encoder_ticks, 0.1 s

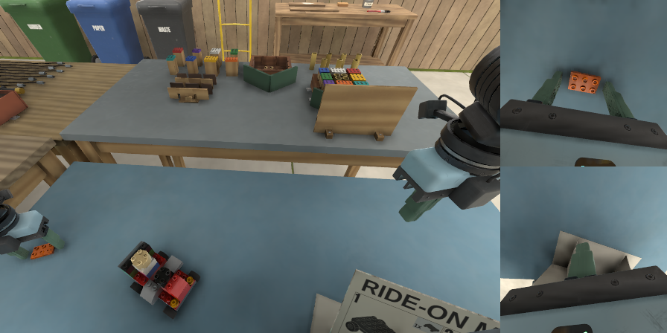R joints 133 69 -88 135 105 -98 -117, 355 -282 1002, 0 0 -100, 8 -100 0, 0. L joints 113 66 -113 83 92 -63 29, 499 490 752, 1 -1 -100, 20 -98 1, 70. Torso joints 392. Base. Head -7 46. Camera 200 -10 1296, 69 -8 -72, -12 -99 0
3558,2828,1051,3581,3244,938,713,0,3339,2798,767,2995,3090,1335,2377,70,392,0,0,2048,1970,2569

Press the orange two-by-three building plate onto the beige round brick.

3558,2828,1051,3581,3244,938,712,1,3339,2799,767,2995,3090,1335,2377,31,392,0,0,2048,1971,2569
